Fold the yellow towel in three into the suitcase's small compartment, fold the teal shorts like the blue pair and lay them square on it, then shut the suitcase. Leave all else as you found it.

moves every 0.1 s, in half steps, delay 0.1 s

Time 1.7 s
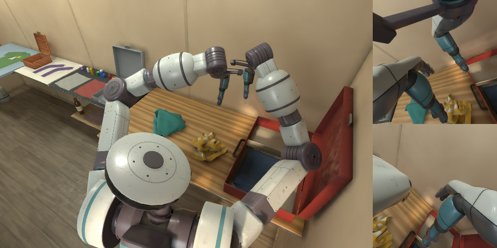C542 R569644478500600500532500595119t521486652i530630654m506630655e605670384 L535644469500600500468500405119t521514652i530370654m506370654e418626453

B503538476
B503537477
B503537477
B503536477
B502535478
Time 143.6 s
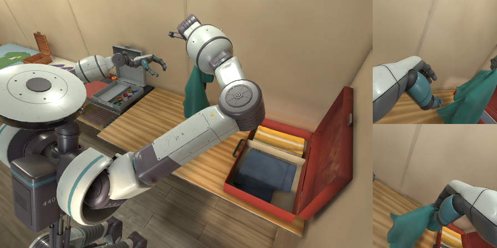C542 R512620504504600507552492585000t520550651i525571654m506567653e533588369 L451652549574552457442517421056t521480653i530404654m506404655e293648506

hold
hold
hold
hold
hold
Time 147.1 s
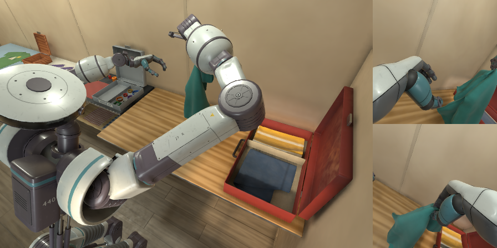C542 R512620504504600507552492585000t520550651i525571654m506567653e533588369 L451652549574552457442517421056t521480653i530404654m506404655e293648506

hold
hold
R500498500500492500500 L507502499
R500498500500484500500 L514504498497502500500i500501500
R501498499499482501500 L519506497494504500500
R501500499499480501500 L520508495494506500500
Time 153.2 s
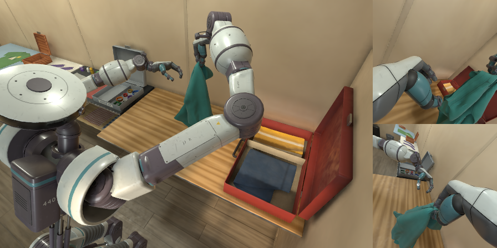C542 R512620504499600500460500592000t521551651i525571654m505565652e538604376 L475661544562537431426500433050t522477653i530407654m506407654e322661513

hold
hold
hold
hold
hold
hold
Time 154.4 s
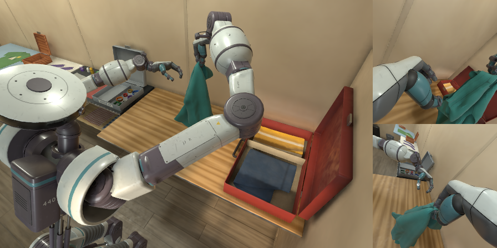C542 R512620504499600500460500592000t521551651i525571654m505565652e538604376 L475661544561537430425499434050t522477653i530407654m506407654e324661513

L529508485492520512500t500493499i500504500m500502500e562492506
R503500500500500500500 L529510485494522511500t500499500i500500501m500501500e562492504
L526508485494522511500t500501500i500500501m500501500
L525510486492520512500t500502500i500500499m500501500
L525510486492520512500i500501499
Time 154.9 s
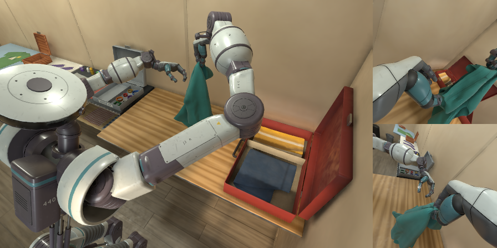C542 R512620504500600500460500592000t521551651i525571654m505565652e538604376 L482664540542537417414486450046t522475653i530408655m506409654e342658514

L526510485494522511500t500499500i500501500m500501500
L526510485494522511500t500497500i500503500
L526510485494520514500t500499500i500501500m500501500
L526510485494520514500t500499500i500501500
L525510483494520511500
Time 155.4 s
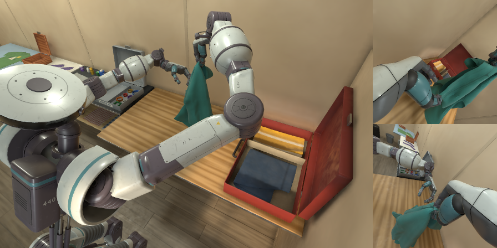C542 R512620504500600500460500592000t521551651i525571654m505565652e538604376 L488666535521534408409473469042t522473653i530411654m506410654e363655512

L515510478497514505500
L507508475m500501500
L500508476500500500500
L499508474e478504506
L501508475
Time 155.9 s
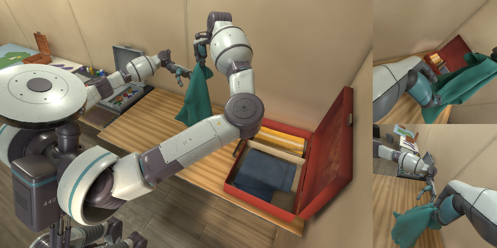C542 R512620504500600500460500592000t521551651i525571654m505565652e538604376 L491669529512532406408469477042t522473653i530411655m506411654e366656512

L504508475
L504508475t500497500i500502500m500501500
L503508473t500499500i500501500
L501508475
L501506477
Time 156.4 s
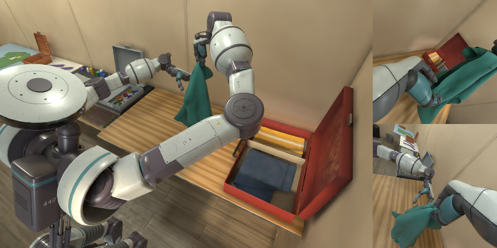C542 R512620504500600500460500592000t521551651i525571654m505565652e538604376 L492671522512532406408469477039t522472653i530412655m506412654e362659512

L501504486
hold
hold
L500500500
hold
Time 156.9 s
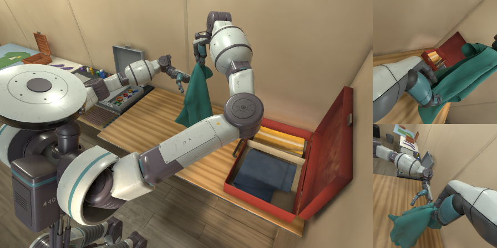C542 R512620504500600500460500592000t521551651i525571654m505565652e538604376 L492672520512532406408469477039t522472653i530412655m506412654e361659512

hold
hold
hold
hold
hold
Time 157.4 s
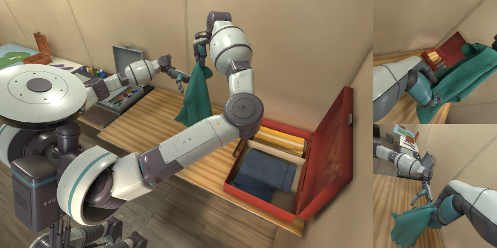C542 R512620504500600500460500592000t521551651i525571654m505565652e538604376 L492672520512532406408469477039t522472653i530412655m506412654e361659512

hold
hold
hold
hold
hold
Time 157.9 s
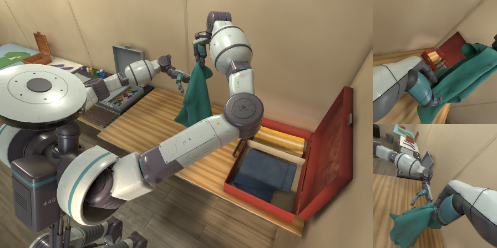C542 R512620504500600500460500592000t521551651i525571654m505565652e538604376 L492672520512532406408469477039t522472653i530412655m506412654e361659512

hold
hold
hold
hold
hold
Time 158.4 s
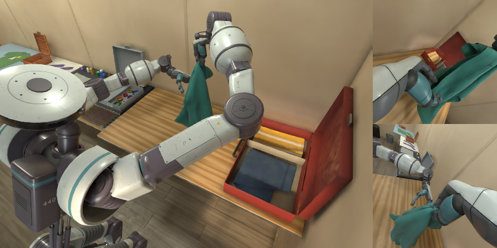C542 R512620504500600500460500592000t521551651i525571654m505565652e538604376 L492672520512532406408469477039t522472653i530412655m506412654e361659512

hold
hold
hold
hold
hold
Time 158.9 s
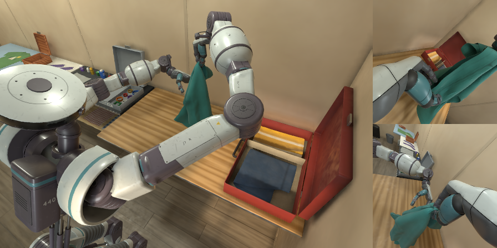C542 R512620504500600500460500592000t521551651i525571654m505565652e538604376 L492672520512532406408469477039t522472653i530412655m506412654e361659512

hold
hold
hold
hold
hold
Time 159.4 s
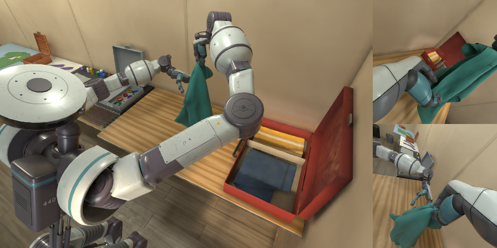C542 R512620504500600500460500592000t521551651i525571654m505565652e538604376 L492672520512532406408469477039t522472653i530412655m506412654e361659512

hold
hold
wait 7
L504502499t500502500i500498500m500498500
L509504498
L507504493t500503500i500497500m500497500
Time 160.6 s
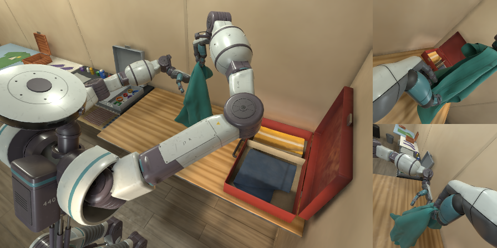C542 R512620504500600500460500592000t521551651i525571654m505565652e538604376 L493672519512532406408469477041t522473653i530411655m506411654e362659512

L505504490
L502504487t500502500i500498500m500498500
L501504489
hold
hold
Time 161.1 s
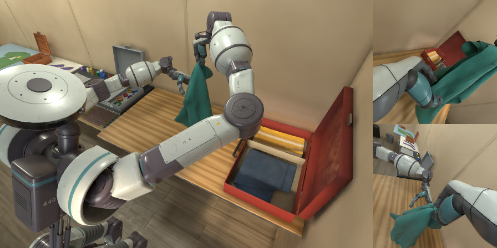C542 R512620504500600500460500592000t521551651i525571654m505565652e538604376 L494674517512532406408469477047t521476653i530408655m506408654e362661512

hold
hold
hold
hold
hold
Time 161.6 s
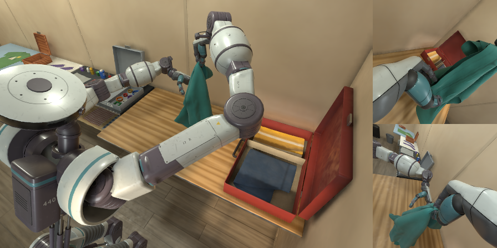C542 R512620504500600500460500592000t521551651i525571654m505565652e538604376 L494674517512532406408469477047t521476653i530408655m506408654e362660512

hold
hold
hold
hold
hold
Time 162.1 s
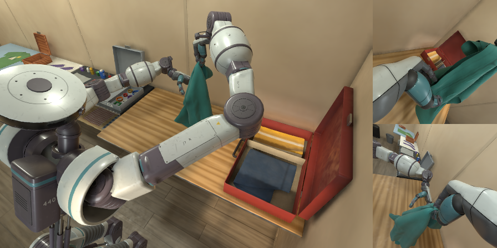C542 R512620504500600500460500592000t521551651i525571654m505565652e538604376 L494674517512532406408469477047t521476653i530408655m506408654e362660512

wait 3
Lt500499500i500501500
hold
Lt500493499i500504499m500502499
Lt500498500i500502500m500502500
Lt500497500i500502500
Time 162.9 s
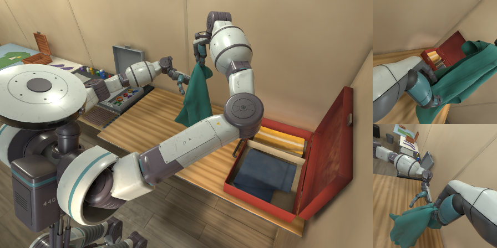C542 R512620504500600500460500592000t521551651i525571654m505565652e538604376 L494674517512532406408469477041t522472653i530411654m506410654e362660512

Lt500502501i500499501m500499501
Lt500501500i500501500m500500501
Lt500492499i500506499m500503499
Lt500498500i500503500m500503500
Lt500498500i500501500m500502500
Lt501493498i500505499m500504499
Lt500500501i500502500m500502500
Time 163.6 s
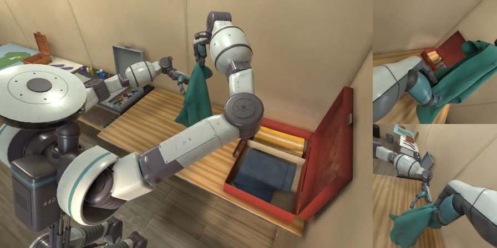C542 R512620504500600500460500592000t521551651i525571654m505565652e538604376 L494674517512532406408469477029t522465652i530417654m506414654e362660512

Lt500501500i500500501
Lt500494499i500504499m500502499
Lt499500500i500501500m500502500
Lt500503500m500501500
Lt500497500i500503500m500501500
Lt500500501i500501500m500501500
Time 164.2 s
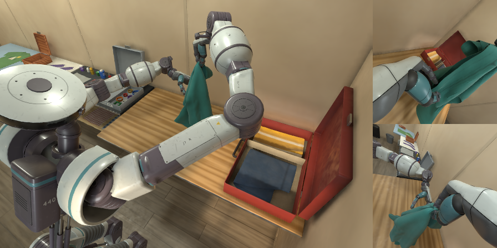C542 R512620504500600500460500592000t521551651i525571654m505565652e538604376 L494674517512532406408469477029t521466652i530419654m506416654e362660512

hold
Lt501492498i500506498m500504499
Lt500499500i500500501m500501500
Lt500499501i500500501m500504501
Lt500496499i500501500m500501500
Lt501483495i500511496m500505498
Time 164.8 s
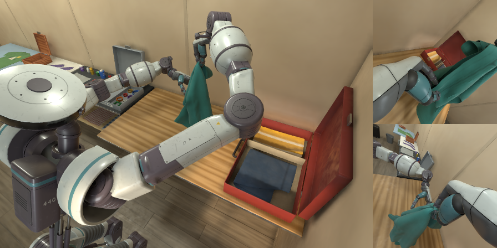C542 R512620504500600500460500592000t521551651i525571654m505565652e538604376 L494674517512532406408469477020t522461653i530422654m506420654e362660512

Lt502478493i500514496m500507498
Lt502479493i500514496m500508498
Lt502484493i500511496m500506498
Lt503479491i499515494m500506498
Li499516494m500505499
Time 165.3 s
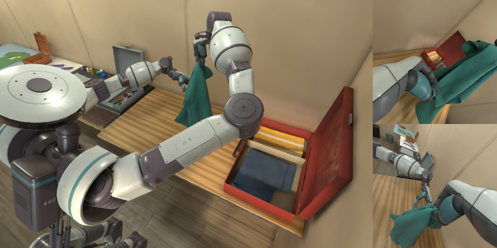C542 R512620504500600500460500592000t521551651i525571654m505565652e538604376 L494674517512532406408469477000t522447649i530429652m506429651e362660512

Lt503477490i499518493m500505499
Lt504476489i500520492m500504499
Lt504475489i500521492m501504499
Lm501504499
Lt504475488i499522491m500505498
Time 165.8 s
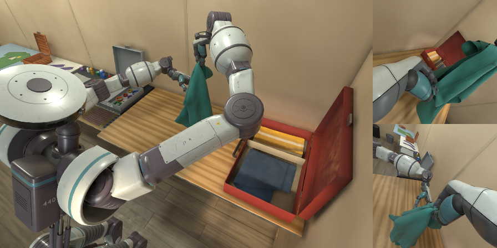C542 R512620504500600500460500592000t521551651i525571654m505565652e538604376 L494674517512532406408469477000t522446650i531429654m506432651e362660512

Lt503474488i498523491m500506498
hold
Lt504473487
Lt505472487i501524490m500506497
hold
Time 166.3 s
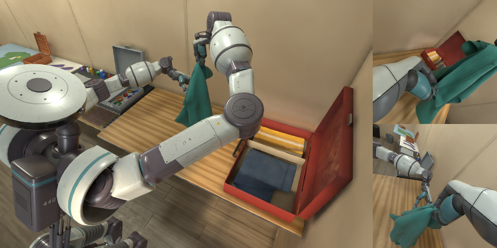C542 R512620504500600500460500592000t521551651i525571654m505565652e538604376 L494674517512532406408469477000t521447650i528429654m506433652e362660512

Lm501507497
Lt504473487i490517492
hold
Li491516492
Lt508475488i495520491m500512495
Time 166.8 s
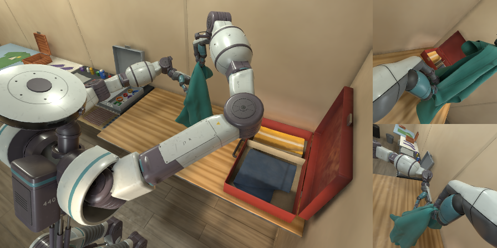C542 R512620504500600500460500592000t521551651i525571654m505565652e538604376 L494674517512532406408469477000t517443649i533433654m506429654e362660512

Li497521490
hold
Lt511474488i501523490m502513494
hold
hold
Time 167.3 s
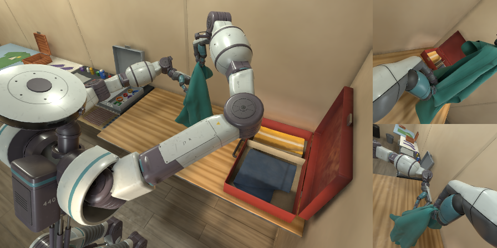C542 R512620504500600500460500592000t521551651i525571654m505565652e538604376 L494674517512532406408469477000t514443649i527432654m505428655e362660512

hold
hold
hold
hold
hold
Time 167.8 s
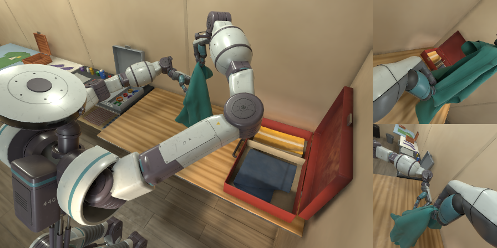C542 R512620504500600500460500592000t521551651i525571654m505565652e538604376 L494674517512532406408469477000t512443649i525432654m505428655e362660512

Li503523489
hold
hold
Li496516492m501514493
Li495515493
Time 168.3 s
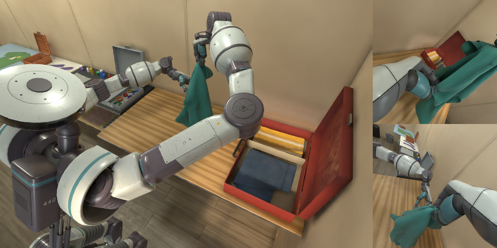C542 R512620504500600500460500592000t521551651i525571654m505565652e538604376 L494674517512532406408469477000t515442649i534439652m505428655e362660512

hold
Li498517492
Li498517491m502514493
Lt512474488i500518491
hold
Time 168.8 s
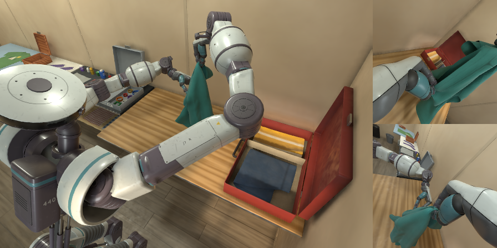C542 R512620504500600500460500592000t521551651i525571654m505565652e538604376 L494673517512532406408469477000t512442649i528437653m504428655e362660512

hold
hold
hold
hold
hold
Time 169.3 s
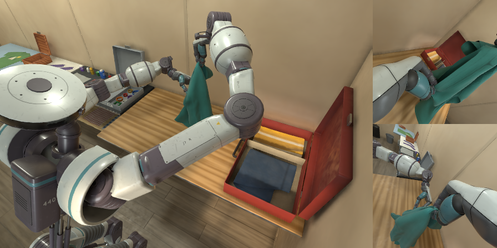C542 R512620504500600500460500592000t521551651i525571654m505565652e538604376 L494674517512532406408469477000t512442649i528437653m504427655e362660512

hold
hold
hold
hold
hold
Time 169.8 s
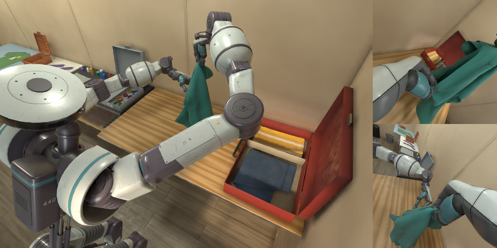C542 R512620504500600500460500592000t521551651i525571654m505565652e538604376 L494674517512532406408469477000t512442649i528437653m504427655e362660512

hold
hold
hold
hold
hold
hold
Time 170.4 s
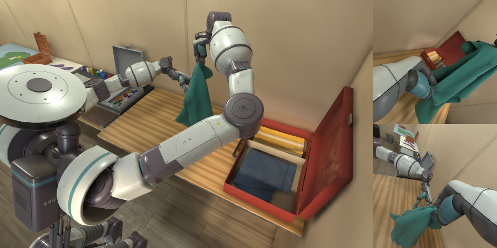C542 R512620504500600500460500592000t521551651i525571654m505565652e538604376 L494674517512532406408469477000t512442649i528437653m504427655e362660512

hold
hold
hold
hold
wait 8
L488476505507496499500
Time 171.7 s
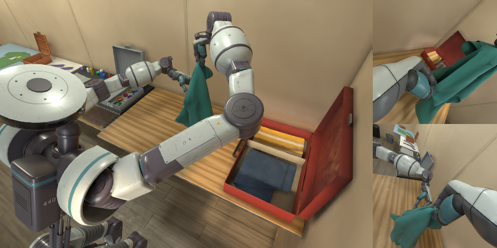C542 R512620504500600500460500592000t521551651i525571654m505565652e538604376 L494674517512532406408469477000t512442649i528437653m504427655e362660512

L475452511517494498500e458462513
L468440515520492495500e451452514
L469442514520492495500
L471442512519492497500
L474444513519494497500
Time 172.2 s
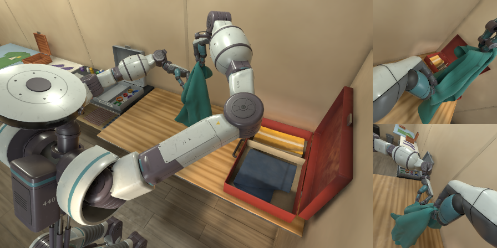C542 R511619504500600500460500592000t521551651i525571654m505565652e538604376 L487660521520547414409477466000t512442649i528437653m504427655e350650515

L474446515519494497500m502515493
L474442513519492497500e459454505
R499500499 L476440506517490498500
R497500497499502501500 L477438499517490498500
R499502496 L480438496517488498500
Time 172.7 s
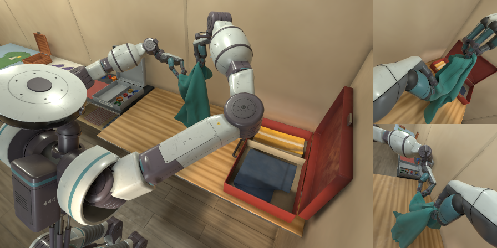C542 R512620504499600500460500592000t521551651i525571654m505565652e538604376 L481645524527560425411485456000t512442649i528436653m504427655e339639516

R500504497500504503500 L482438498516488499500
R499504499498504504500 L482438495516488499500e463448495
R499504499 L483438496516488499500
R497502497499502501500 L480438496518488500500
R499504499500504503500 L480440496518488500500
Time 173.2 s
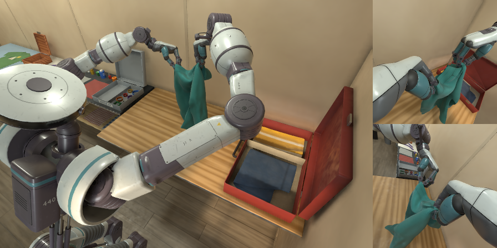C542 R511621503497600499462500593000t521551651i525571654m505565652e538605375 L477630523535570437417492445000t512442649i528437653m504427655e330626514

R499502499 L482436495516488499500
R500504497498502504500 L485438495516488499500e474452489
R496508498497504505500 L491440492514488498500e482452489
R493512498497506508500 L498438489513490499500e496454490
R490514498497506511500 L502438487511492501500e505458490
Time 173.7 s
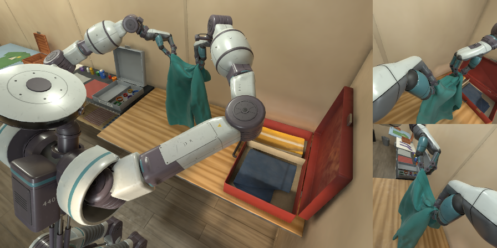C542 R510623503493600497466500594000t521551651i525571654m505565652e539606374 L473613522542577453424502436000t511442649i528437653m504427655e325614512

R493514498497506511500 L504438486511492501500e503456489
R493518498497506511500 L502442485510492499500e506458489
R492512497498506510500 L499440487510494499500e502458487
R495508497 L499464493507496499500
hold
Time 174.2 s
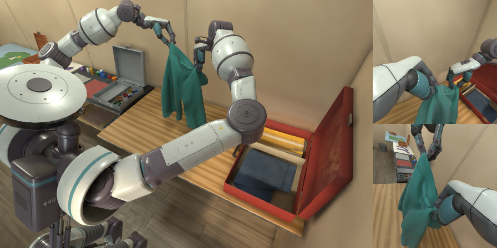C542 R508627502483599495471500596000t521551651i525571654m505565652e540608373 L474597519545582464428509431000t511442649i528437653m504427655e326603509

R499500501499500501500
hold
hold
hold
R500498497 L499496496
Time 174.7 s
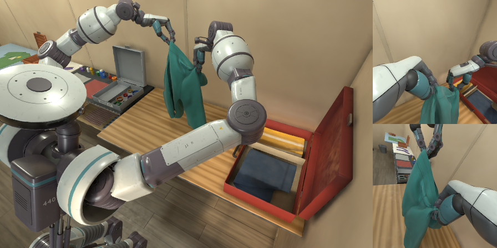C542 R508627502483598495471500596000t521551651i525571654m505565652e540609374 L474597520545582464428509431000t511442649i528437653m504427655e326603509

hold
hold
hold
hold
hold
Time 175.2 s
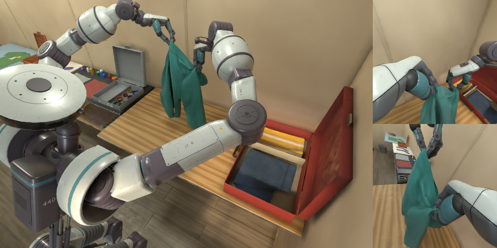C542 R508627502483598495471500596000t521551651i525571654m505565652e540609374 L474597519545582464428509431000t511442649i528437653m504427655e326603509

hold
hold
hold
hold
hold
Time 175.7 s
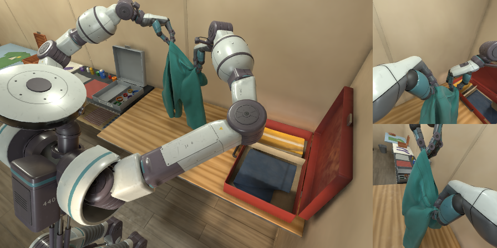C542 R508627502483598495471500596000t521551651i525571654m505565652e540609374 L474597519545582464428509431000t511442649i528437653m504427655e326603509

hold
hold
hold
hold
hold
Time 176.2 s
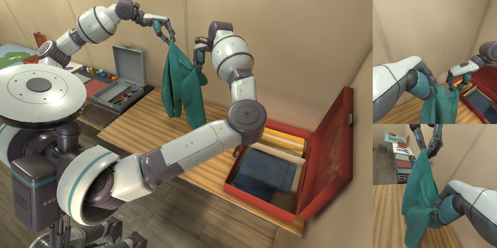C542 R508627502483598495471500596000t521551651i525571654m505565652e540609374 L474597519545582464428509431000t511442649i528437653m504427655e326603509

hold
hold
hold
hold
hold
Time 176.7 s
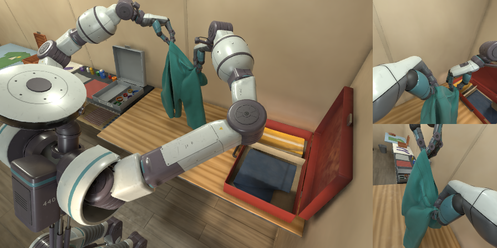C542 R508627502483598495471500596000t521551651i525571654m505565652e540609374 L474597519545582464428509431000t511442649i528437653m504427655e326603509

hold
hold
hold
hold
hold
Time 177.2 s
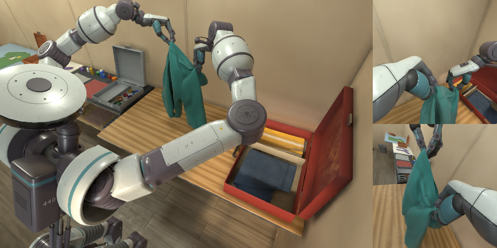C542 R508627502483598495471500596000t521551651i525571654m505565652e540609374 L474597519545582464428509431000t511442649i528437653m504427655e326603509

hold
hold
hold
hold
hold
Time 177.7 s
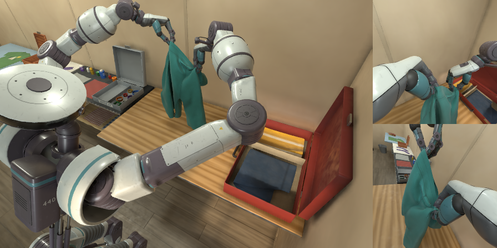C542 R508627502483598495471500596000t521551651i525571654m505565652e540609374 L474597519545582464428509431000t511442649i528437653m504427655e326603509

hold
hold
hold
hold
hold
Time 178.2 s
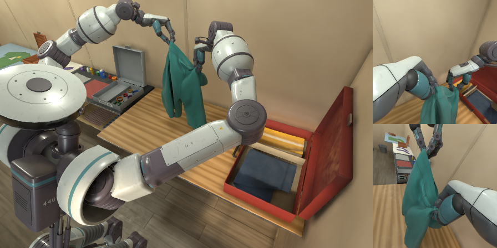C542 R508627502483598495471500596000t521551651i525571654m505565652e540609374 L474597519545582464428509431000t511442649i528437653m504427655e326603509

hold
hold
hold
hold
hold
